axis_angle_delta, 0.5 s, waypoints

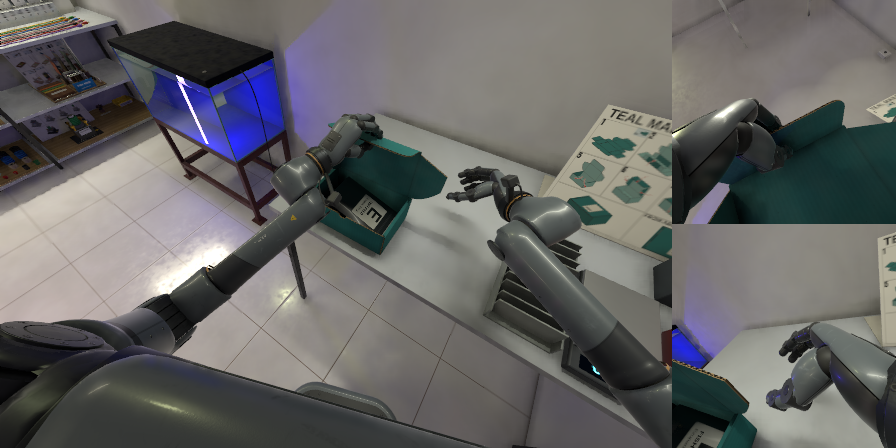R 646 -173 925, 36 71 -60, 90 -42 5, 58, tips 17 10 123, 27 84 125, 6 84 125, -16 84 121. L 649 51 1025, 70 -57 -42, -38 19 -90, 0, tips 17 -41 121, 24 -55 123, 6 -55 122, -13 -54 121. Base. Camera 121 17 1379, 59 14 -79, 23 -97 0

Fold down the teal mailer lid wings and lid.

right position: 2.7 3.2 0.9; rotation: 0.58 0.11 0.81 4.5; gripper: 5.8; thumb: 0.0 0.0 0.0; index: 0.0 0.0 0.0; middle: 0.0 0.0 0.0; ring: 0.0 0.0 0.0
left position: 0.2 0.0 -0.9; rotation: 0.17 0.97 0.19 1.0; thumb: 0.5 -2.9 -1.6; index: -0.2 2.0 -1.0; middle: 0.0 0.7 -0.3; ring: 0.0 0.6 -0.3
base: 0.0 0.0 0.0
